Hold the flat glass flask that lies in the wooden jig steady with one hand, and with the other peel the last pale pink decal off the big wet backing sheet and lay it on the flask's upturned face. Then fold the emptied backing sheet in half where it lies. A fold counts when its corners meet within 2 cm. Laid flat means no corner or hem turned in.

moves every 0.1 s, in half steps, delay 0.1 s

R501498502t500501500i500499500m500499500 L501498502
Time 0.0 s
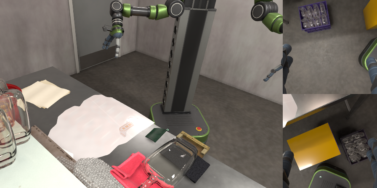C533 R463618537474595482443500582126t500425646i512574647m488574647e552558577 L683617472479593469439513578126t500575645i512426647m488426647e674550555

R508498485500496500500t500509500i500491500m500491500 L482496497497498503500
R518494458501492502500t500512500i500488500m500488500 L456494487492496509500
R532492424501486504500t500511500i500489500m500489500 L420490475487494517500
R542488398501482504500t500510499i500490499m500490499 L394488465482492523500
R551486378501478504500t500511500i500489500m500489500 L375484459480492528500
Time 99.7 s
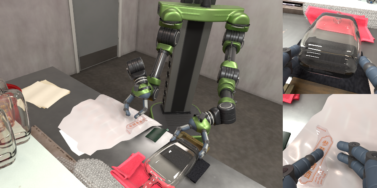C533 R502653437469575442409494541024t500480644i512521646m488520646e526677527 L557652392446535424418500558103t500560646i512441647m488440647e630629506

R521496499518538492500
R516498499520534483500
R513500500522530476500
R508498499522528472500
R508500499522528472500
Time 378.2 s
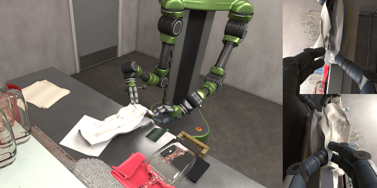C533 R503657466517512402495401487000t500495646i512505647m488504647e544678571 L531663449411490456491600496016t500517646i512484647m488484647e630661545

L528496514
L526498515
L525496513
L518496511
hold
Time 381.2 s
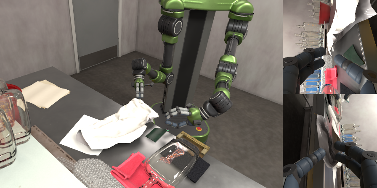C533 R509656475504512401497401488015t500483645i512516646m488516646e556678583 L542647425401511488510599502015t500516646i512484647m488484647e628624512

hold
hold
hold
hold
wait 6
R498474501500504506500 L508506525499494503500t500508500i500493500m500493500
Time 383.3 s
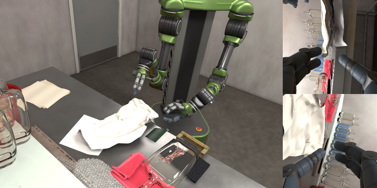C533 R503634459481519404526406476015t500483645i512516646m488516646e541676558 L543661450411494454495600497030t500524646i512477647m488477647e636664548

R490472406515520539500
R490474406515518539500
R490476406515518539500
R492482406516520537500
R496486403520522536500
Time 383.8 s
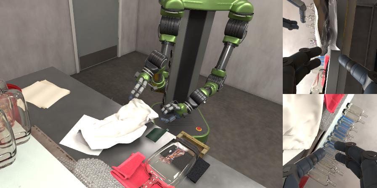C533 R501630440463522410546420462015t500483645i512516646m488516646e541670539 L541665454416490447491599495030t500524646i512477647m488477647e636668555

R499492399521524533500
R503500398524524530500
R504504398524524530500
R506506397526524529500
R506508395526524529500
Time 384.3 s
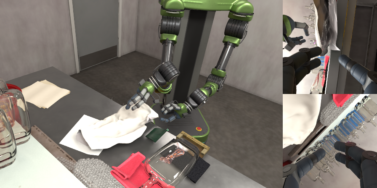C533 R500630419444525421554439442015t500483645i512516646m488516646e545660522 L541665454416490447491599495030t500524646i512477647m488477647e636668555

R506508395526524527500
R504510396526524527500
R504512398526524527500
R505518412523520524500
R504526429516516518500
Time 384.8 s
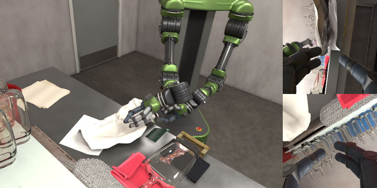C533 R500632398426525437552462424015t500483645i512516646m488516646e550643503 L541665454416490447491599495030t500524646i512477647m488477647e636668555

R503536451
R499544465504504505500
R498548475
R498548480
R498536486
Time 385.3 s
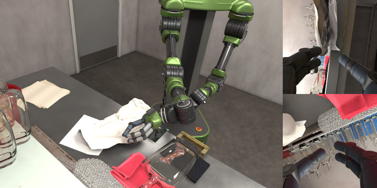C533 R500640388421523443550470419015t500483645i512516646m488516646e551626493 L541665454416490447491599495030t500524646i512477647m488477647e636668555

hold
hold
hold
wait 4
R502496506
hold
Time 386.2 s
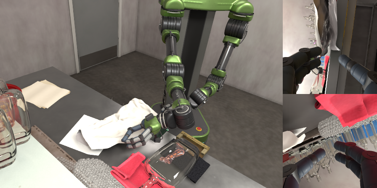C533 R499644386422524443550470419015t500483645i512516646m488516646e551622491 L541665454416490447491599495030t500524646i512477647m488477647e636668555

hold
hold
hold
R494500500
R487504498498498501500
R480506496
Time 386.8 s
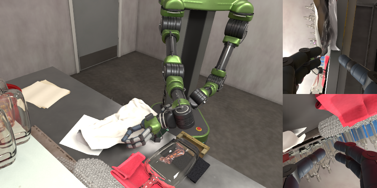C533 R499644386422524443550470419015t500483645i512516646m488516646e551623491 L541665454416490447491599495030t500524646i512477647m488477647e636668555

R478508497
R479508494497496499500
R480508496
R485506499
R492502501498498501500
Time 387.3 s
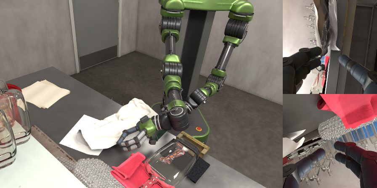C533 R494647385423523441552468420015t500483645i512516646m488516646e549621490 L541665454416490447491599495030t500524646i512477647m488477647e636668555

hold
hold
hold
R504472513t500495500i500505500m500505500
R506450523t500486500i500513500m500513500
R502434533499500498500t500479500i500521500m500521500
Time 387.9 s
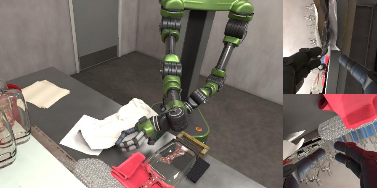C533 R494646385423523440552468421017t500483645i512516646m488517646e548621491 L541665454416490447491599495030t500524646i512477647m488477647e636668555

R492432540501496496500t500481500i500519500m500519500
R477444545502488487500
R461458548503480478500
R449472550505474471500
R441480553507472468500
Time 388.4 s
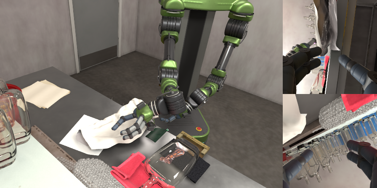C533 R491635392428528437554466423060t500460645i512538646m488538646e546634497 L541665454416490447491599495030t500524646i512477647m488477647e636668555

R439482551507470468500
R437484552507470468500
R437484552507468468500
R437486552507468468500
R436490550508468466500
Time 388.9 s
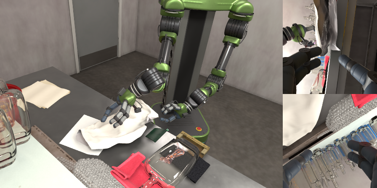C533 R479633401450545426560456433062t500460645i512539646m488539646e534642504 L541665454416490447491599495030t500524646i512477647m488477647e636668555

R436496548508470466500
R437504546508470466500
R438512543506470467500
R440520541506468467500
R439524539506468467500
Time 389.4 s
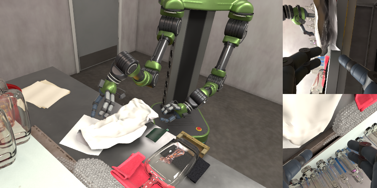C533 R467634410479558421561445443062t500460645i512539646m488539646e519641509 L541665454416490447491599495030t500524646i512477647m488477647e636668555

R439526539508470468500
R439528539508470468500
R445532537507472468500
R450534533505474471500
R466540524504482480500
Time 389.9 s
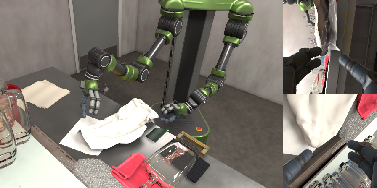C533 R455640418510563423558434453062t500460645i512539646m488539646e504635513 L541665454416490447491599495030t500524646i512477647m488477647e637668555

R480542515
R494532508
hold
hold
hold
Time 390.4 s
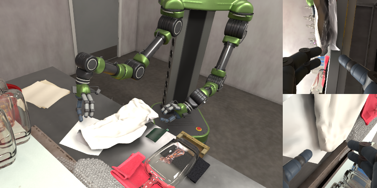C533 R451647420522563425556429457062t500460645i512539646m488539646e499634516 L541665454416490447491599495030t500524646i512477647m488477647e637668555

hold
hold
hold
R502498499
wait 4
R504504492503498501500t500501500i500499500m500499500
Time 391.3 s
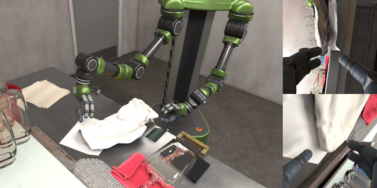C533 R451647420522563425556429456062t500460645i512539646m488539646e499634515 L541665454416490447491599495030t500524646i512477647m488477647e637668555

R505510484505498503500t500505500i500496500m500496500
R505516475506498506500t500503500i500497500m500497500
R503516472508498506500t500504500i500497500m500497500
R504516473509498508500t500510498i500492499m500492499
R506516473508498506500t500503500i500498500m500498500
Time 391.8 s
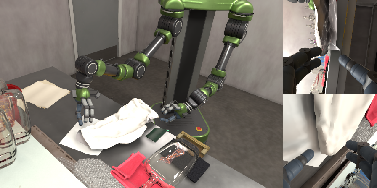C533 R451650416521566428558433455055t500464645i512535646m488536646e500631513 L541665454416490447491599495030t500524646i512477647m488477647e637668555

R508512479t500508499i500494499m500494499
R507510483503498503500t500496501i500502501m500502501
R508508487
R507506489
R506504492
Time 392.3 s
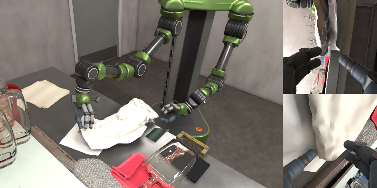C533 R452653412520569431560436453050t500466645i512533647m488533647e501627510 L541665454416490447491599495030t500524646i512477647m488477647e637668555

hold
hold
hold
R503496503
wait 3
R501500502t500508500i500491500m500491500
R501502502t500512500i500487500m500488500
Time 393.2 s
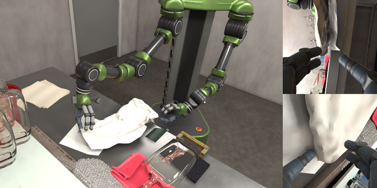C533 R453654411520569431561436453051t500465645i512533647m488534647e501627509 L541665454416490447491599495030t500524646i512477647m488477647e637668555

Rt500512500i500487500m500487500
R503502501t500512500i500488500m500488500
R503502503t500503499i500497499m500497499
R503504503t500506498i500494498m500494498
Rt500501500i500498500m500499500
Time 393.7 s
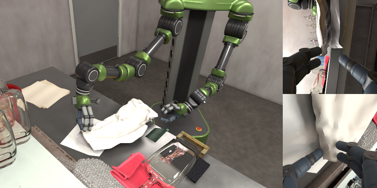C533 R453655411520569431561436453021t500480645i512518647m488519647e501627509 L541665454416490447491599495030t500524646i512477647m488477647e637668555

R503502501t500504499i500496499m500496499
R503502501t500507498i500494498m500494498
R503504501t500509497i500493498m500492498
Ri500494498
R501502502t500505499i500495499m500496499
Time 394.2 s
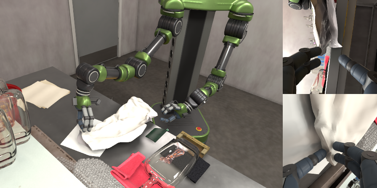C533 R453656411520569431561436453008t500487643i512512645m488513645e501627509 L541665454416490447491599495030t500524646i512477647m488477647e637668555

R501502502
R501502502t500500501i500499501m500499501
Rt500498501i500501501m500500501
Rt500497501m500501501
Rt500498502i500501501
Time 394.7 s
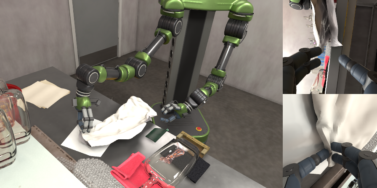C533 R453657411520569431561436453002t500490643i512509645m488510645e501628509 L541665454416490447491599495030t500524646i512477647m488477647e637668555

Rt500498502i500501501m500502501
Rt500498501i500501501
hold
hold
hold
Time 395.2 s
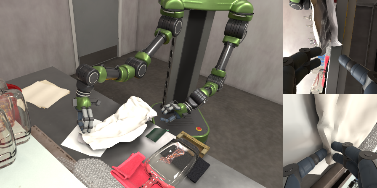C533 R453657411520569431561436453008t500486645i512511646m488512646e501628509 L541665454416490447491599495030t500524646i512477647m488477647e637668555

hold
hold
hold
L487502504496498506500t500496500i500503500m500504500
L472504505492496509500t500495500i500505500m500505500
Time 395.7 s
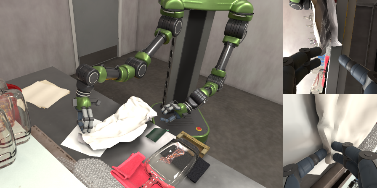C533 R453657411520569431561436453008t500486645i512511646m488512646e502628509 L541665454416490447491599495030t500524646i512477647m488477647e637668555

L460508507490496514500t500495500m500505500
L456508508490496514500t500498500i500501500m500501500
L456508506490496516500t500493498i500505499m500505499
L458508505490496516500t500497499i500502499m500502499
L465504501t500493497i500505498m500506498
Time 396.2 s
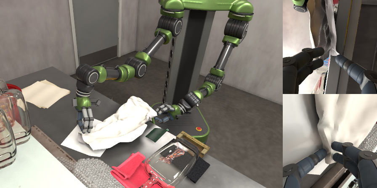C533 R453657411520569431561436453008t500486645i512511646m488512646e501628509 L533666454418479446482598488017t500517645i512483646m488483646e634667556

L472502497t500502501i500500501m500500501
L477496493i500499501m500499501
R503498503 L480496490
L482494489
L482494489
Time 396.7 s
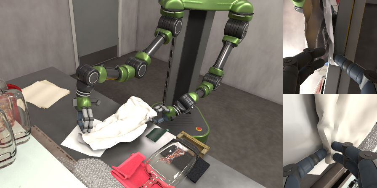C533 R453657411520569431561436453008t500486645i512511646m488512646e502628509 L527667453420475446479597486016t500517645i512484646m488484647e630665554

L482494489
L482496489
hold
hold
hold
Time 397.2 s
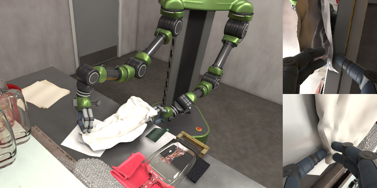C533 R453657411520569431561436453008t500486645i512511646m488512646e502628509 L523666451420475446479597486017t500518645i512484646m488484647e627663550

hold
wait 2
Rt500503500i500498500m500498500 L501496502t500495500i500505500m500505500
Rt500507498i500495498m500495498
Rt500511496i500492497m500491497 Lt500495500m500505500
Rt500510496i500491497m500491497 L501496502t500495500i500505500m500505500
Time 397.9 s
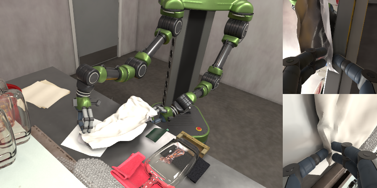C533 R453657411520569431561436453002t500490644i512509646m488509645e502628509 L523666451420475446479597486009t500514645i512487647m488487647e627662550

Lt500495500i500505500m500505500
Rt500506497 Lt500495500i500505500m500505500
Rt500507497i500494497m500495498 Lt500495500i500505500m500506500
Lt500495500i500505500m500506500
Lt500495500i500505500m500506500
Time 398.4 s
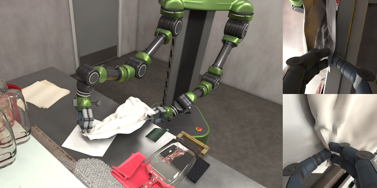C533 R453657411520569431561436453000t500493643i512505645m488506644e502628509 L523666451420475446479597486000t500507646i512494647m488494647e627662550

R501496502i500494498 L503498501t500495500i500506500
R498496501495502497500 L504496501501500497500t500495498i500504498m500505498
R496496499491504492500 L504494499503500495500t500488495i500509496m500510496
R494498500486504490500 L506490498504500494500t500483491i500513493m500514493
R494498500486504490500 L504490499504500492500i500514494
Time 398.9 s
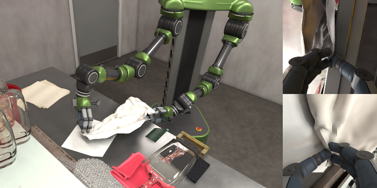C533 R452657410521567429559433454000t500493643i512505645m488506644e501628510 L524666450420476446480597487000t500506647i512495648m488496648e627662550

R494498500486504490500 L504490499504500492500
R494498500486506490500 L504490499504500492500
R494498500486506488500 L506490498504500492500
R494498500486504488500 L506490498506500494500
R493496498484504489500 L504492501504500494500
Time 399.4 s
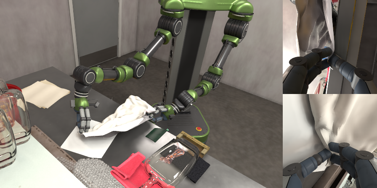C533 R451657410523558422552425459000t500493643i512505645m488506644e500630512 L524664450418482445486598490000t500506647i512495648m488496648e627662549

R494498500486504490500
R496498501489504493500
L503498501
hold
Rm500494498
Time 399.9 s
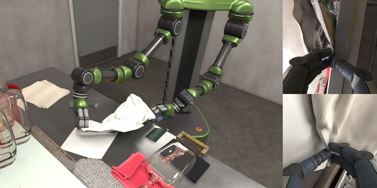C533 R450657409525551417546419464000t500493643i512505645m488506644e499632514 L524664449418485445488599492000t500506647i512495648m488496648e626662549

hold
hold
hold
hold
L503498503
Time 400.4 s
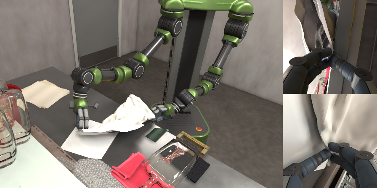C533 R450657409524551417546419464000t500493643i512505645m488506645e499632515 L524664449418485445487599492000t500506647i512495648m488496648e626661549

hold
hold
hold
hold
hold
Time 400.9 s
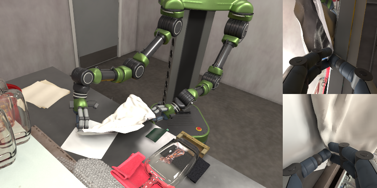C533 R450657409525551417546419464000t500493643i512505645m488506645e499632515 L524664449418485445487599492000t500506647i512495648m488496648e626662549

hold
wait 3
R503494503t500506498i500496498m500496498
R506492504t500499500i500503500m500502500
R506490504503500503500t500490502i500511501m500511501
R505488503507498508500t500486503i500515502m500514502
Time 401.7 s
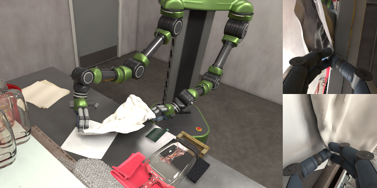C533 R450657410524551417546419464000t500493643i512506645m488507645e499632515 L524664449418485445487599492000t500506647i512495648m488496648e626662549

R503486503510498511500t500487502
R499484504511498513500t500493501i500507501
R498482513510498511500
R496478520510498511500m500501500
R496474527509500510500
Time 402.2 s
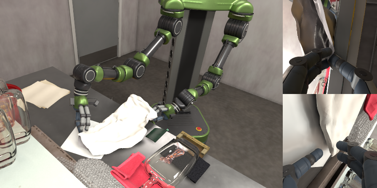C533 R450654411521558421553425460023t500479645i512520647m488520647e500631513 L524664449418485445487599492000t500506647i512495648m488496648e627662549

R495472529509500510500
R495472529509500510500
R495470529509498510500
R495472529509498510500
R495472529509498510500
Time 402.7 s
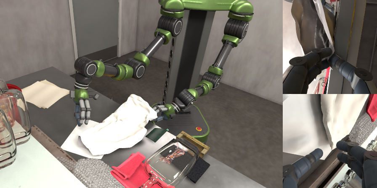C533 R449650416518564425558432455024t500479645i512520647m488520647e500631513 L524664449418485445487599492000t500506647i512495648m488496648e627662549

R497480522
hold
hold
hold
hold
R518494517504500505500t500498500i500502500m500502500
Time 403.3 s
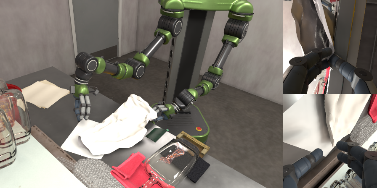C533 R448647419516567428560436453024t500479645i512520647m488520647e500631513 L524664449418485445487599492000t500506647i512495648m488496648e627662549

R533490531506500511500t500489500i500511500m500511500
R548490543509502514500t500484500i500516500m500516500
R553488548509502516500
R556488549510502518500
R554488550510502518500
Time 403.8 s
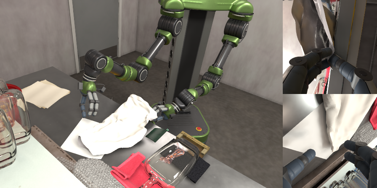C533 R455646426510572431564443450053t500464645i512534647m488534647e504638515 L524664449418485445487599492000t500506647i512495648m488496648e627662549

R553490548509502516500
R548490543509502514500
R535492531506500511500
hold
hold
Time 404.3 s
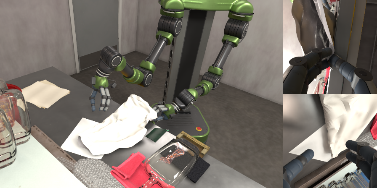C533 R464644434501576435569452446056t500463645i512536647m488536647e512646518 L524664449418485445487599492000t500506647i512495648m488496648e626662549

R503498503
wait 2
R509504489515496501500t500502500i500498500m500498500
R517512474528494503500t500506499i500495499m500495499
R526518462540490506500t500502500i500498500m500498500
R529522459544490507500t500507499i500494499m500494499
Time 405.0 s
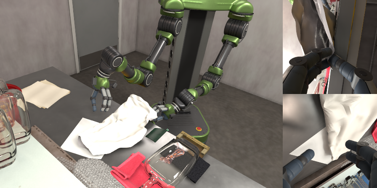C533 R465645433502580440571457444052t500465645i512534647m488534647e513644515 L524664449418485445487599492000t500506647i512495648m488496648e626662549

R529522459547488508500t500499500i500500501m500500501
R527520462544490507500i500501500m500501500
R520518470533492506500t500497501i500502500m500502500
R515518482520496504500
R510518491
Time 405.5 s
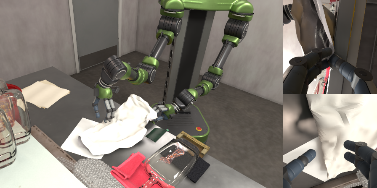C533 R470651425502594467576477440049t500466645i512533647m488533647e516631503 L524664449418485445487599492000t500506647i512495648m488496648e626662549

R505518496
R503518497
R504518499
R504518499
R502518499
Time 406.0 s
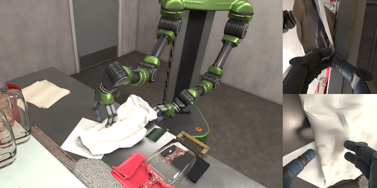C533 R471655423501596471577480439050t500466646i512533646m488533646e517631502 L524664449418485445487599492000t500506647i512495648m488496648e626662549

hold
R503506501
hold
hold
hold
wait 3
